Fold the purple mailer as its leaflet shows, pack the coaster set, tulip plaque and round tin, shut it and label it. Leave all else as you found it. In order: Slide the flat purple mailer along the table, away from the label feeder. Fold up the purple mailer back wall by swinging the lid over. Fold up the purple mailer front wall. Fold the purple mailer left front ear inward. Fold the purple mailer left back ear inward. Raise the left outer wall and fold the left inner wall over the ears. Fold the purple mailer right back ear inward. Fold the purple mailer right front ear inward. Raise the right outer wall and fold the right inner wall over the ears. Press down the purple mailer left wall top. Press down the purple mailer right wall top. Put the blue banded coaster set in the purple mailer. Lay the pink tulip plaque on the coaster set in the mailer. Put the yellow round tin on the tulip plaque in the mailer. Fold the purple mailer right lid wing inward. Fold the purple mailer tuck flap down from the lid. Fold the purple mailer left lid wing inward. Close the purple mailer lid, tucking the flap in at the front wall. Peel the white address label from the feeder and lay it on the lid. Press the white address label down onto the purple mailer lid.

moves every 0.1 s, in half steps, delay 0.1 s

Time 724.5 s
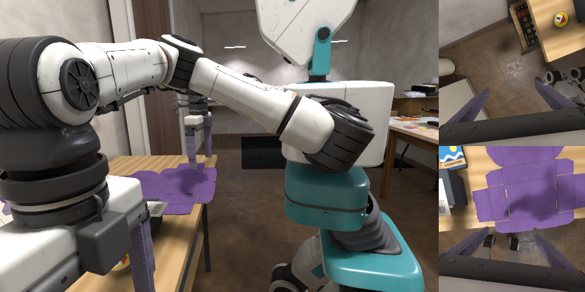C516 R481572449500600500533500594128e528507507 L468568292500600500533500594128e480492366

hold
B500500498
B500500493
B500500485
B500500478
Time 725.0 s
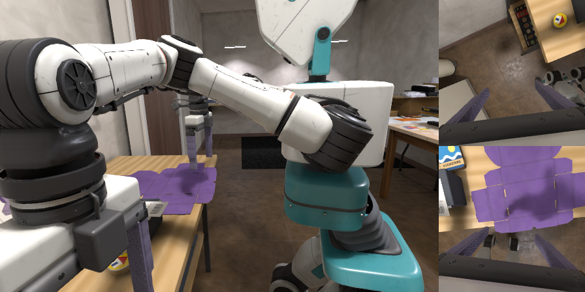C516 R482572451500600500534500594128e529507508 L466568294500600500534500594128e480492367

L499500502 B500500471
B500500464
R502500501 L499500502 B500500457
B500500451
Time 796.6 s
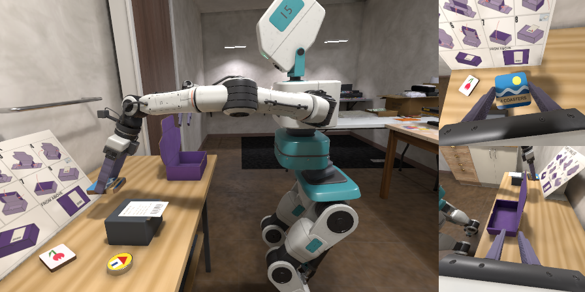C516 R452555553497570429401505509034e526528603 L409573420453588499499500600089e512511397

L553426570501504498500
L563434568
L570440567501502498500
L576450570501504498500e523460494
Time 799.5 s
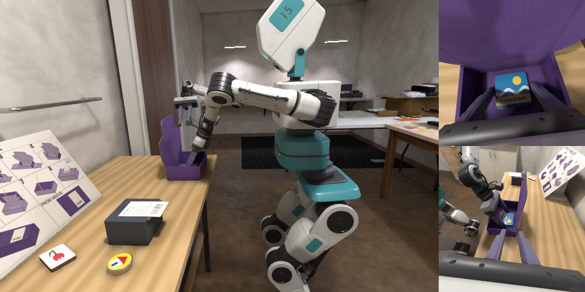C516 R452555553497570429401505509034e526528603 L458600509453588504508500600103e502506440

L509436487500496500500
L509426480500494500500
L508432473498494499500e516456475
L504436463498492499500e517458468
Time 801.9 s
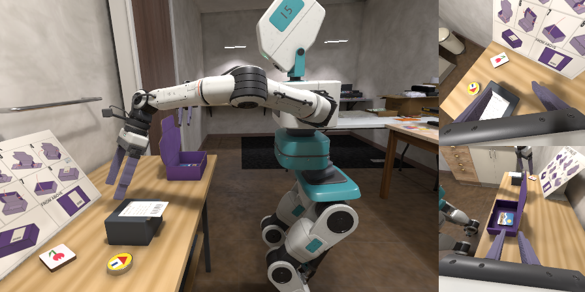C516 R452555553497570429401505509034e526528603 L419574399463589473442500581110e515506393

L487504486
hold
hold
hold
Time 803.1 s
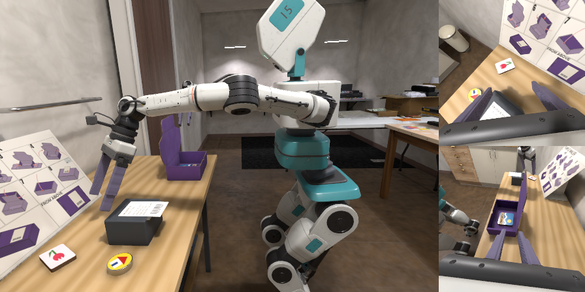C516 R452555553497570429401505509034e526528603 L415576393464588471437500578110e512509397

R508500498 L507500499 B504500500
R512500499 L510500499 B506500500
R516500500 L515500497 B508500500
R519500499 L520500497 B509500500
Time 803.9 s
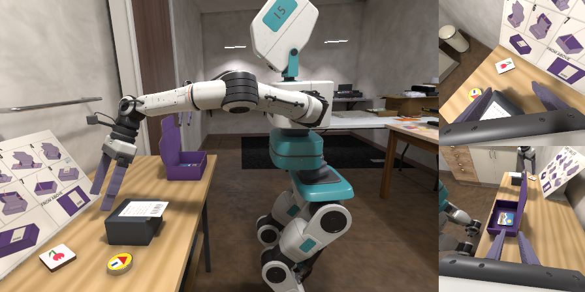C516 R452554553497571429401505509034e525530609 L415576393463588470437500578110e511508391

R529500497 L529500497 B515500501
R531500496 L530500498 B515500501
R531500496 L530500498e522490480 B515500500
R530500498 L531500496 B515500500
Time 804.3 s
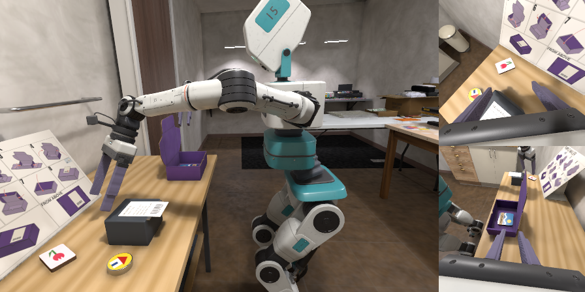C516 R452555553497571429401505509034e523532615 L415576392464588470437500577110e509507386

R530498498 L531500496 B516500500
R529500497 L529502497 B515500500
R528502499 L526500498 B514500500
R526500498 L527500496 B513500500
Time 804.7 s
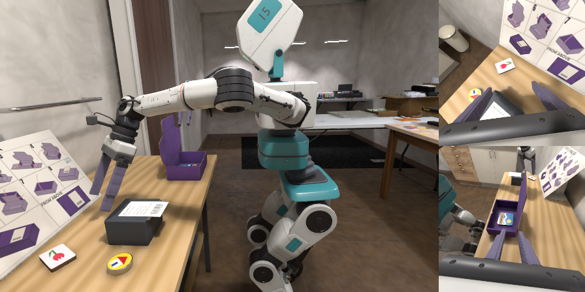C516 R451555553497570429401505509034e521533619 L414576393463588471437500578110e507506382

R524498497 L524500497 B512500500
R522500498 L521500500 B510500500
R517500498 L516500500 B508500500
R514500499 L514500499 B507500500
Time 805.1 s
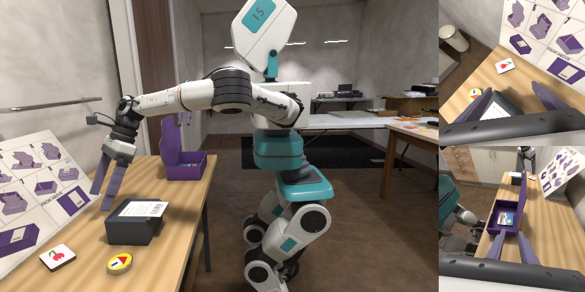C516 R452555553497570429401505509034e520534623 L415576393464588471437500578110e506506379

R510500499 L510500499 B505500500
R504500500 L507500499 B503500500
hold
hold
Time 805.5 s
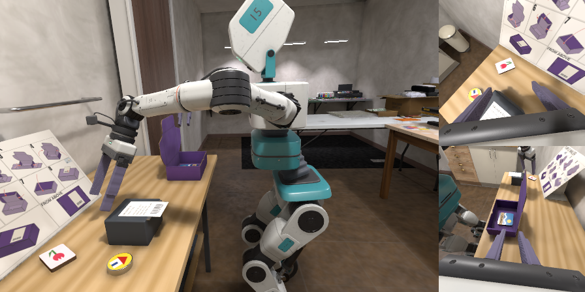C516 R451555553497570429401505509034e520534624 L415576393464588471437500578110e505507378

hold
L471508469500490500500
L445520438500480500500e463522523
L439534428500478500500
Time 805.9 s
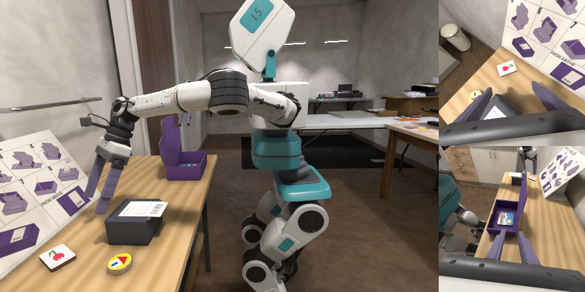C516 R452555553497570429401505509034e520534624 L411577388465588469433500574110e503507379

L442540430500478500500
L443542433499478502500
L447546438499480502500
L467554460
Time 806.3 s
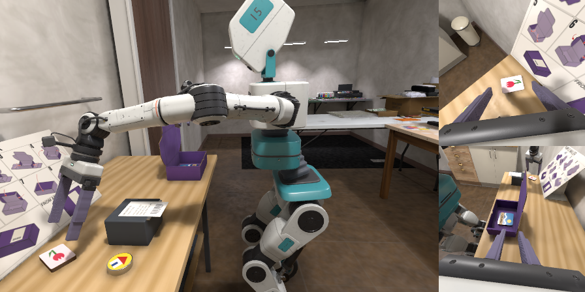C516 R451555553497570429401505509034e520534624 L398586373472589464421500561110e492514387

L487558486497498501500
L496538498
L500512500499500502500
hold
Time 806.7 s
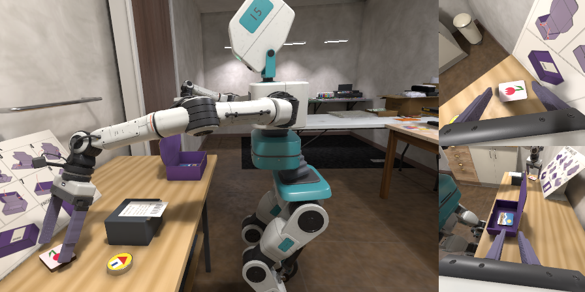C516 R451555553497570429401505509034e520534624 L395596369473588462419501559110e487521393

hold
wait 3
L501500498
hold
hold
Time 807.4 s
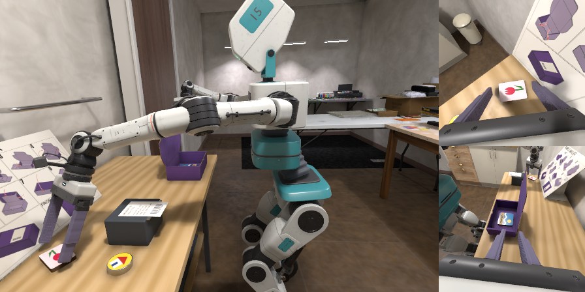C516 R451555553497570429401505509034e520534624 L395596369472588462419500559110e487521392

hold
L499516497
L498530495500498500465
L499524497
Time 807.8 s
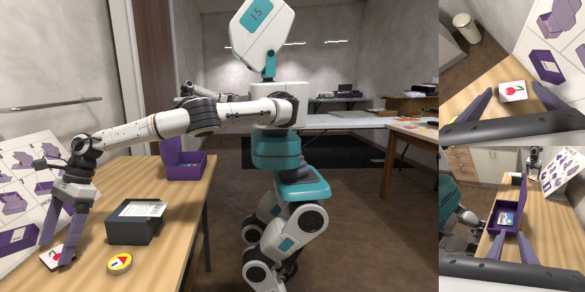C516 R451555553497570429401505509034e520534624 L395598368473588462419500559110e487522392

hold
hold
hold
hold
L500496500500500500494
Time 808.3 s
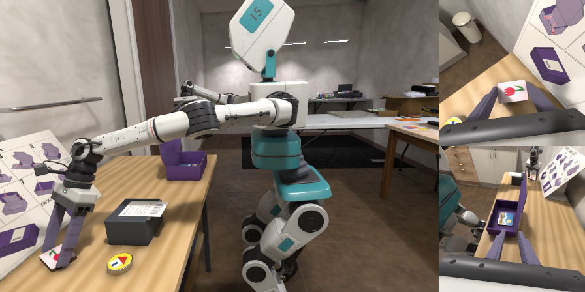C516 R451555553497570429401505509034e520534624 L395600368473588462419500558079e487523393

L500478500
L500458500e504476497
L500448500e503470499
L500452500
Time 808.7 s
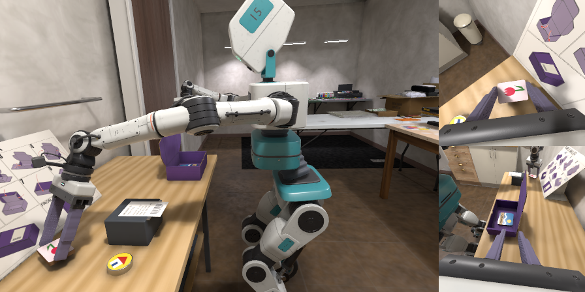C516 R451555553497570429401505509034e520534624 L395594368473588462419500558079e487521392

L501472498
hold
hold
hold
L519476535500512500506
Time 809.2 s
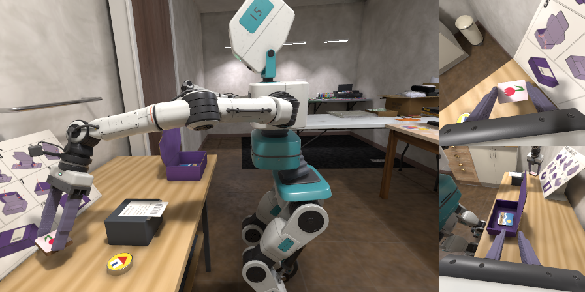C516 R451555553497570429401505509034e520534624 L395589368473588462419500558079e488517392

L539452571500522500500
L552444585500524500500
L555450587501524498500e544466465
L559456589501522498500e539468473
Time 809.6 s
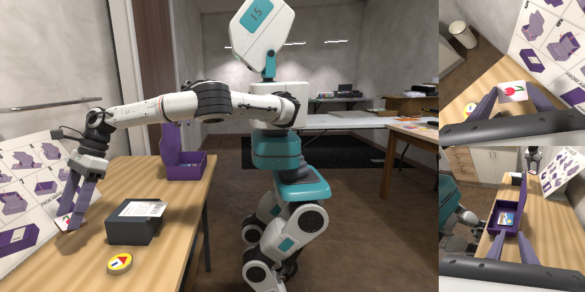C516 R452555553497570429401505509034e520534624 L402581381467588465427500568079e496511384

L563460591501522498500
L563466591501522498500
L562470592501522498500
L562474595501522498500
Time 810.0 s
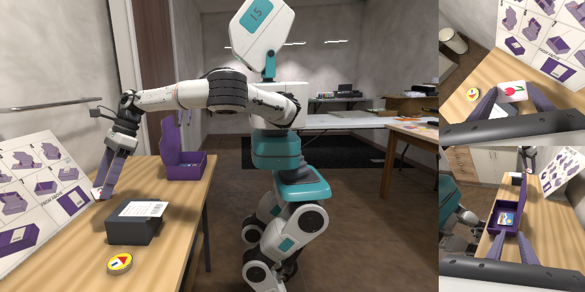C516 R451555553497570429401505509034e520534624 L415572400462588471440500580079e504506378

L564478596501520498500e505482503
L563482598501520498500e500476509
L562488599501520498500e491476516
L560492599501520498500
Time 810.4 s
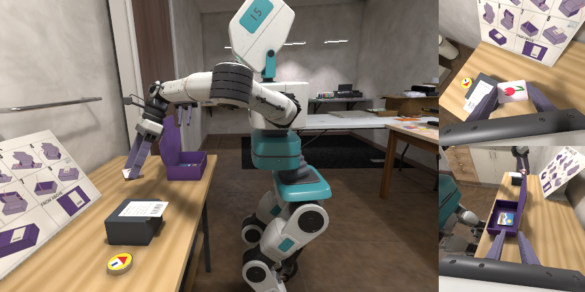C516 R451555553497570429401505509034e519534624 L429566422457588478454500589079e506503378

L558494599501520498500
L556498603501520498500
L555504605501520498500e465472547
L550510604501520498500e462470557
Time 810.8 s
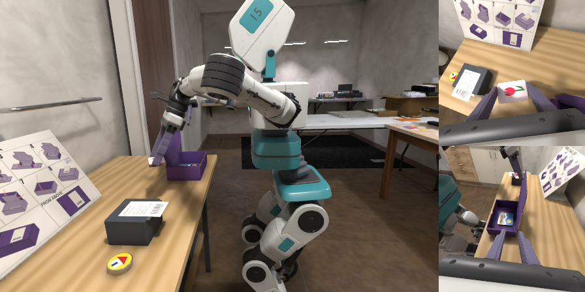C516 R451555553497570429401505509034e519534624 L442565444455588485468500595079e501498385

L546512604501520498500e458476566
L543520605501520498500e455482576
L538524607500520500500e454488582
L529532606500520500500e454498589
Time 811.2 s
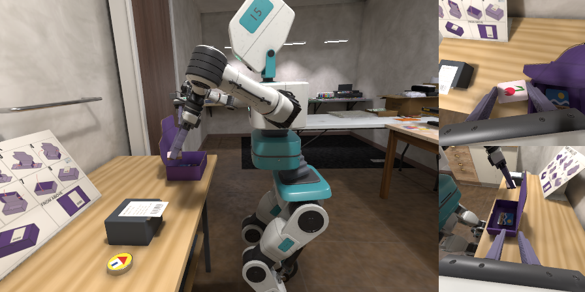C516 R451555553497570429401505509034e520534624 L453568467454588491482501598079e491492400

L523540605503518499500e458506591
L516548602503518499500e462516591
L508554600502518501500e465526590
L497564594500518500500e470538586
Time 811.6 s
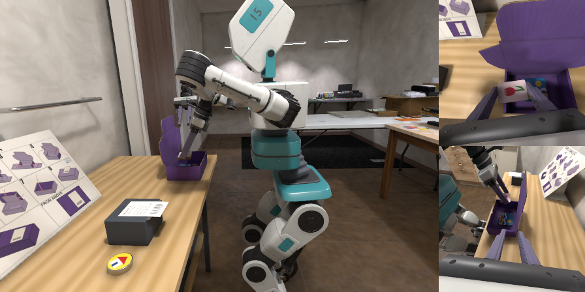C516 R451555553497570429401505509034e520534624 L458577491453588498496501600079e481493421

L490570586501516498500e475544575
L492560553503510499500
L496546516
L498530499502502501500
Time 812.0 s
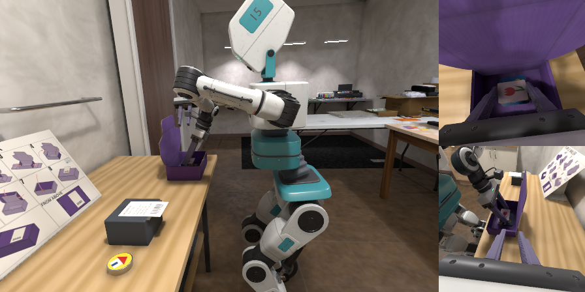C516 R451555553497570429401505509034e520534624 L458591508454589503507501600079e476502438

L499520497500502500514
L498510499
hold
hold
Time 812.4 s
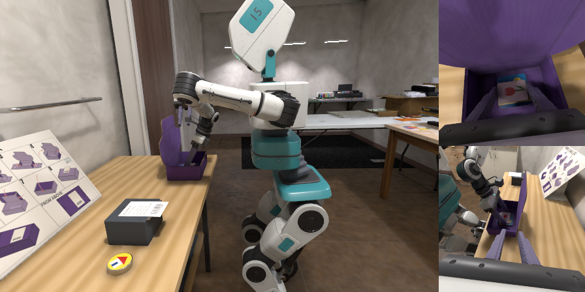C516 R451555553497570429401505509034e520534624 L457596508454588504508500600079e475505439

hold
hold
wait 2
L497472485500498500500
L494444469499498497500
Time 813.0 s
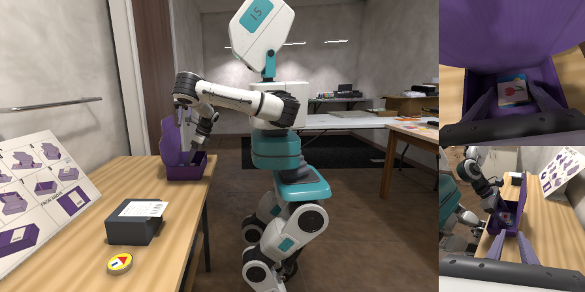C516 R451555553497570429401505509034e520534624 L457596508454589504508500600093e475505439

L492436459500500496500e519458444
L491442457500500496500
L493446453
L493446446499498497496
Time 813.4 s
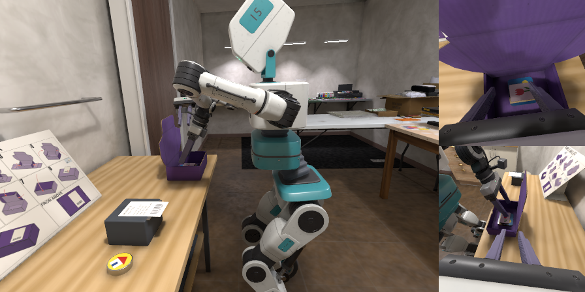C516 R451555553497570429401505509034e520534624 L456583500456590504508500600093e479497427

L489442428498498495500
L487442411499498493500
L487446402499498493500
L486452395498498495496e557500403
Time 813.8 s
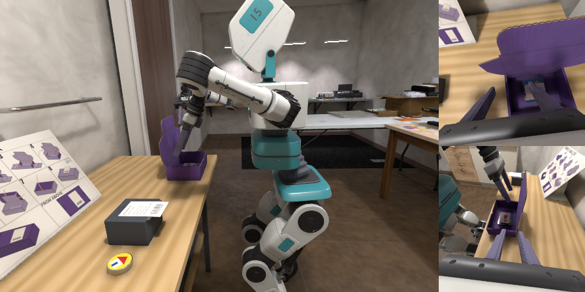C516 R451555553497570429401505509034e520534624 L453570484459591503507499600089e486494409

L485462392498498495500e561508408
L487470389498498495500e562520415
L487478386497498494500e561532421
L487484386498498495500e562534431
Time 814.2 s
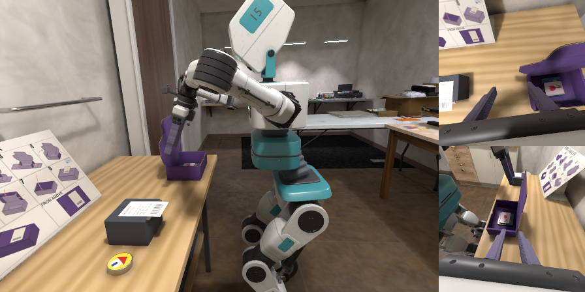C516 R451555553497570429401505509034e520534624 L451561460463593503506499600085e499496387

L487492386498498495500e562536440
L486498383498498495500e559538450
L487506386498498495500
L487510386498498495500
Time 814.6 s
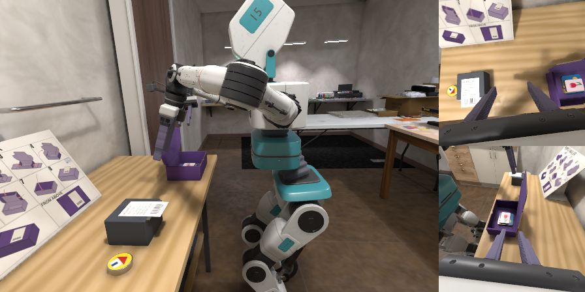C516 R451555553497570429401505509034e520534624 L448559435467594503505499600085e514505373

L487516386497498494500
L487522386
L486530388497498496500
L486536390498498495500
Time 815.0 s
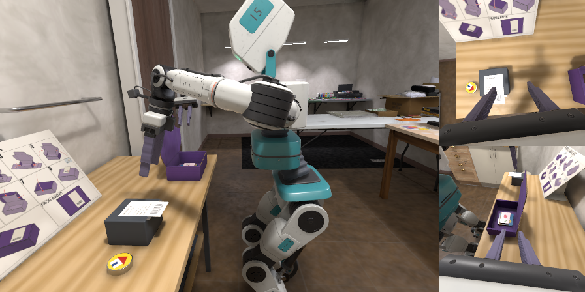C516 R451555553497570429401505509034e520534624 L445562409471596502504499600085e524515366

L485542392498498495500
L485548397498500495500
L486554399498500495500
L487560402497498496500
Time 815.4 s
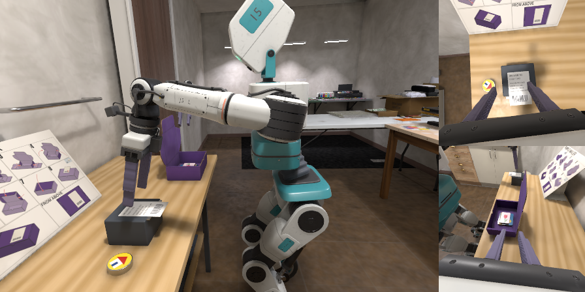C516 R451555553497570429401505509034e520534624 L442572385476597502503499600085e529520363

L487564407497498496500e496500503
L486568415497498496500
L489568449
L497588464
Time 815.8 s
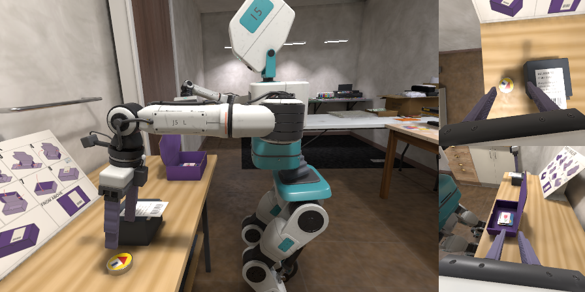C516 R452554553497570429401505509034e520534624 L439583366479598503503497600088e528520364

L497590467
L491514491501500498500
hold
L492508498
